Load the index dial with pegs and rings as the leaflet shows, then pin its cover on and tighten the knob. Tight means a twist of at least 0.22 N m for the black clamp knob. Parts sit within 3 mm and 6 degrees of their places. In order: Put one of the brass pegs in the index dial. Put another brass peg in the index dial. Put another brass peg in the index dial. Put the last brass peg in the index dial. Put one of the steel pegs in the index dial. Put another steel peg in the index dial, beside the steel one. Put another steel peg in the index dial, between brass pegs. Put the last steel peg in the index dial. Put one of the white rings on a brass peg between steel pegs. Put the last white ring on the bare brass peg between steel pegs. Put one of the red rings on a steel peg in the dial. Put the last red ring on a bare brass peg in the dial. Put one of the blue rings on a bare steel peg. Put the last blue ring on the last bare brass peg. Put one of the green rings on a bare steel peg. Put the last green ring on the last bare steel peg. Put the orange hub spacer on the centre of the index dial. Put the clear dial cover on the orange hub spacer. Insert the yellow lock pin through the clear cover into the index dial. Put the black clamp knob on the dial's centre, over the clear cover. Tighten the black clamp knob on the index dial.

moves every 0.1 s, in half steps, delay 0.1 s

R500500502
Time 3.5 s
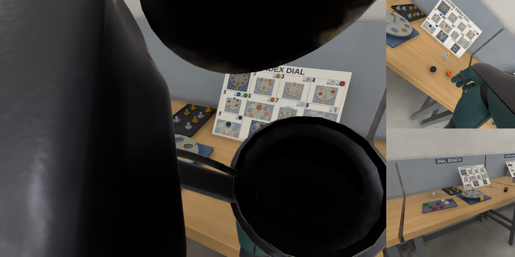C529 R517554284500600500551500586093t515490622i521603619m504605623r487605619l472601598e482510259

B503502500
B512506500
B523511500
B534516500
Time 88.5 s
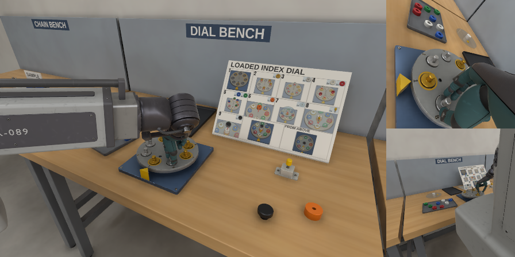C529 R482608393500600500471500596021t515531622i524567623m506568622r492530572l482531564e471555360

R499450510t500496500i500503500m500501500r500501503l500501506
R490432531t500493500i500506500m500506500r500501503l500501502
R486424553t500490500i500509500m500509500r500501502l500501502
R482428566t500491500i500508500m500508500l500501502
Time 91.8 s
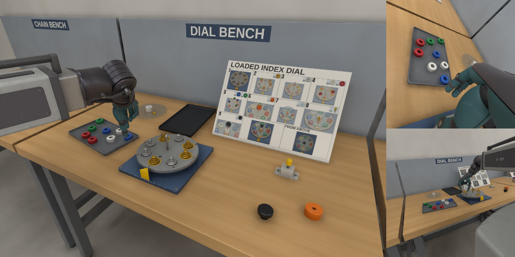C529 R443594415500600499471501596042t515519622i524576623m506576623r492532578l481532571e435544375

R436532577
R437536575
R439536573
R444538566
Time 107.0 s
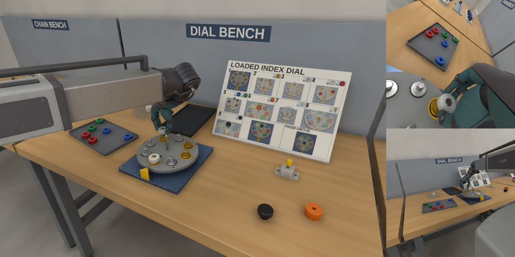C529 R472602429500600500427500568028t516527622i524570622m506570623r492529567l483531559e476551397

R500516500
R502518500
R502518500
R500516500
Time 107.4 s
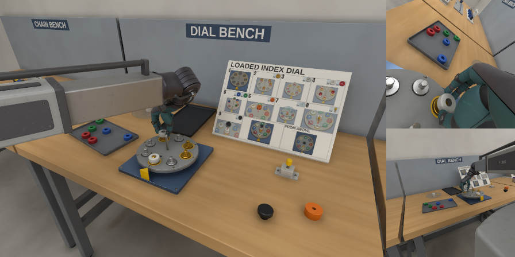C529 R472606429500600500427500568028t516527622i524570622m506570623r492529567l483531559e476554397

R500510500
hold
hold
Rt500505499m500496499
R500498502t500502500i500499500m500499500r500500499
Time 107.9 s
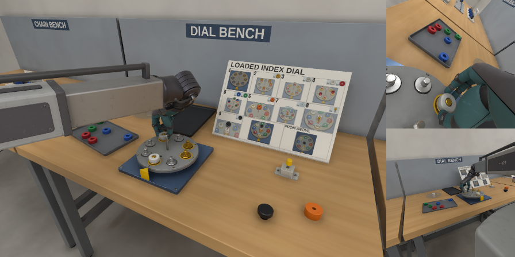C529 R472608429500600500427500568028t516527622i524570622m506570623r492529567l483531559e476556397

Rt500499500i500501500m500501500r500499500
Rr499500500
R502500500t500499500i500501500m500501500r500500499
Ri500501500m500501500r500500499
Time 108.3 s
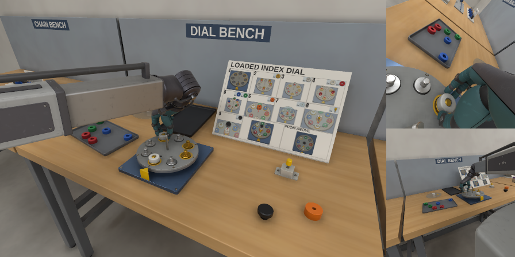C529 R472608429500600500427500568031t515525622i524571623m506571623r492528567l483531559e476555397

Rt500497500i500503500m500503500
hold
Rt500496500m500503500r500500503l500500502
R500496500
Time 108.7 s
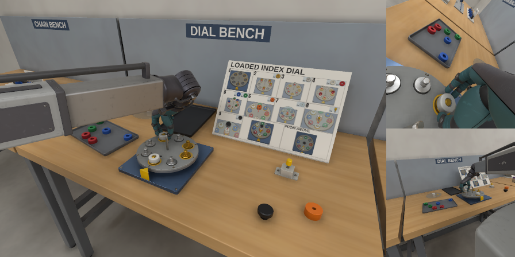C529 R472608429500600500427500568035t515523622i524574623m506573623r492528567l483531559e476555397

R498476500r499502506l499501508
R490456503t500498500i500501501m500501500r499502506l499501506
R459456509
R426468515i500501500r500501503l500501502
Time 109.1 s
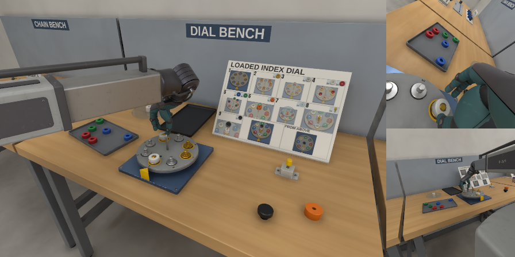C529 R470601429501600500427501568040t515520622i524575623m506575623r492530574l482531566e475551397

R403486519r500501503l500501505
R395498522
R390506523l500500502
R390510523l500500501
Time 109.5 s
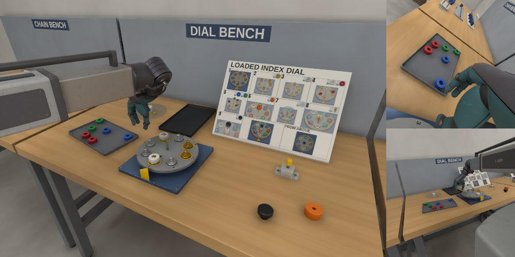C529 R452599433501600500427501568041t515519622i524575623m506576623r492531578l482532570e457547399

R393512521
R393516521
R393520521
R393520521
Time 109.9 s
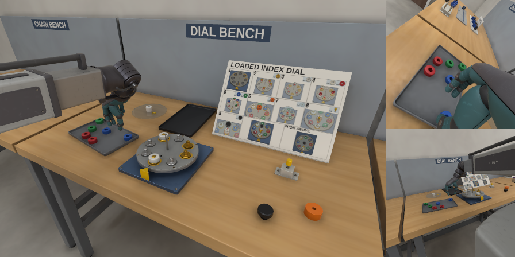C529 R425602438501600499427501568041t515519622i524576623m506576623r492531578l482532570e435550402

R397524520
R405528519
R434530514
R465530508
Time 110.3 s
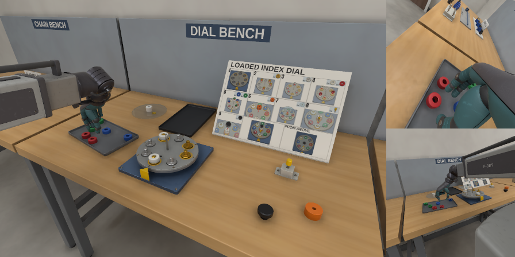C529 R403607442501600499427501568041t515519622i524576623m506576623r492531578l482532570e416554404

R488520503
hold
hold
R502500500
R502502500
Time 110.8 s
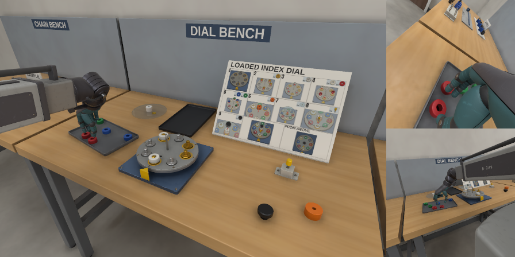C529 R400611442501600500427501568041t515519622i524576623m506576623r492531578l482532570e412557404

R502510500
R504518500
R504526500
R502530500
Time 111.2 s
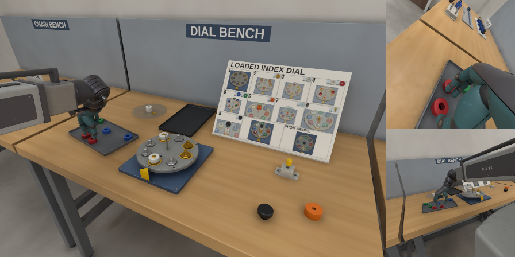C529 R400613442500600500427501568041t515519622i524576623m506576623r492531578l482532570e412559404

R502528500
R502520500
R502510500
hold
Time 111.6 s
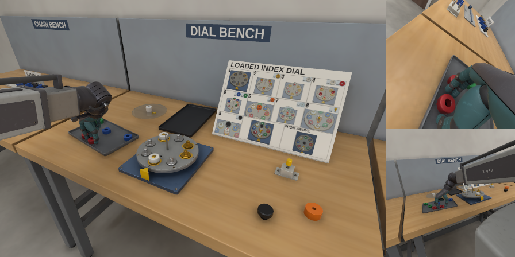C529 R401619442500600500427500568041t515519622i524576623m506576623r492531578l482532570e412564405

hold
Rt500502500i500499500m500497500
Rt500505500i500496500m500494500
hold
Rt500505500i500496500m500496500
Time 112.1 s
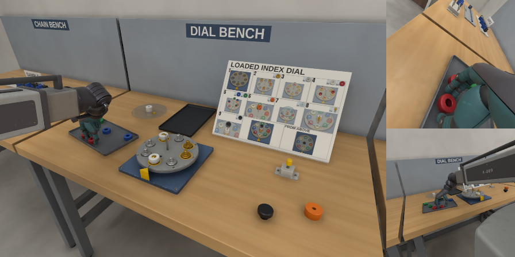C529 R400619442501600500427500568037t515521622i524574623m506573623r492531578l482532570e412564404

Rt499500500i499501500m500499500
Rt500505499i499498500m500496499r500500498l501500499
R502496500t500506499r500499496l501499496
R502482500t500504499i500498500m500497499
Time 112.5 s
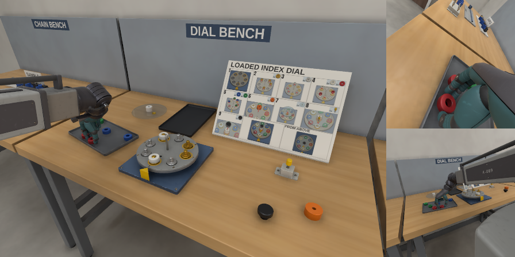C529 R400619442501600500427500568030t515525622i523571623m506569623r492531577l482532569e412564404

R502466500t500504499i500498500m500496499r500499496l501499496
R502458500r500499496l501500497
R500464500r500499496
R502478502t500505499m500496499r500500496
